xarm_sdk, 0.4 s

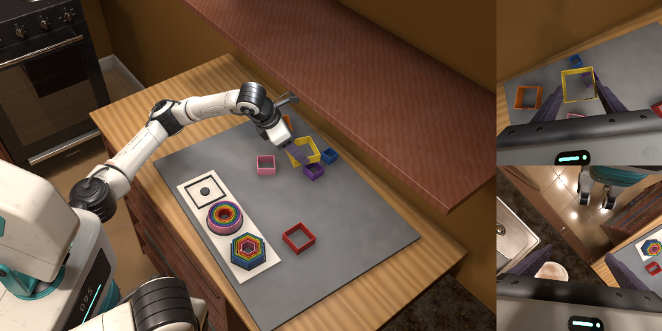R 418 -139 1173, 0 0 -100, 0 100 0, 128. L 503 548 992, 46 26 -85, 49 -87 0, 76. Base. Camera 553 -322 1911, -14 64 -75, 98 21 0
right.set_servo_cartesian([417.5, -138.7, 1173.4, 180.0, 0.0, 180.0])
right.set_gripper_position(850)
left.set_servo_cartesian([503.0, 548.4, 991.9, -179.7, -31.9, 29.2])
left.set_gripper_position(502)
base.move(0.0, 0.0, 0.0)

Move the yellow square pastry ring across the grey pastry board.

right.set_servo_cartesian([417.6, -138.8, 1173.3, 180.0, 0.0, 180.0])
left.set_servo_cartesian([484.2, 451.5, 989.8, -180.0, -31.5, 29.4])
left.set_gripper_position(488)
base.move(-0.1, 0.0, 0.0)
